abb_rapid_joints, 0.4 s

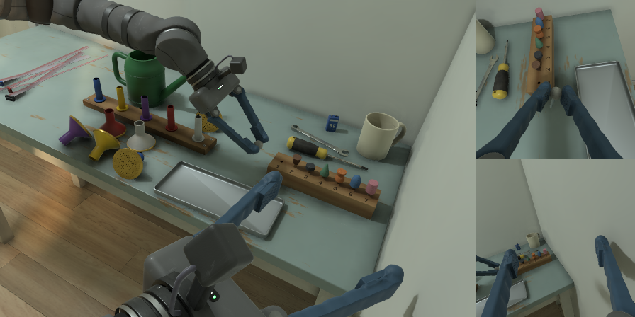R joints 15 76 -27 137 6 -38 -91, 555 -266 1096, 94 34 -11, 33 -94 -4, 124. L joints 66 42 -77 94 -131 51 -23, 676 113 902, 53 -46 -72, -82 -51 -27, 18. Camera 380 -441 1359, 33 71 -63, 93 -37 7
T_ROB_R: MoveAbsJ [14.6,75.9,-27.5,137.0,5.7,-38.3,-90.8], vmax, fine, tool0;
T_ROB_R: g_MoveTo 124.0;
T_ROB_L: MoveAbsJ [66.1,42.0,-77.2,93.9,-130.6,51.3,-23.1], vmax, fine, tool0;
T_ROB_L: g_MoveTo 17.6;

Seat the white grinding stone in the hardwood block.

T_ROB_R: MoveAbsJ [14.6,75.9,-27.5,137.0,5.8,-38.4,-90.8], vmax, fine, tool0;
T_ROB_L: MoveAbsJ [50.9,38.1,-62.1,91.7,-150.7,40.0,8.7], vmax, fine, tool0;
T_ROB_L: g_MoveTo 0.0;
